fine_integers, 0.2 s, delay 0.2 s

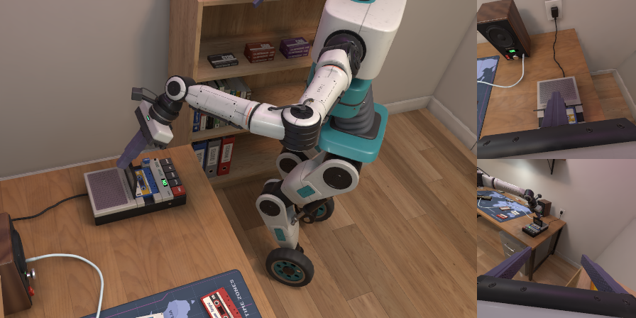R 431 -16 366, 34 81 -48, 94 -32 11, 128. L 474 630 142, 41 41 -82, 71 -70 0, 0. Camera 2 1323 1014, 17 -69 -70, -92 -36 13
43065,-1581,36604,-18506,-14202,-12016,12800,47369,62957,14224,-25734,-10731,-8174,0

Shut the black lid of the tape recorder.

43096,-1573,36589,-18515,-14200,-12017,12800,43547,59037,12050,-25871,-10768,-7953,0
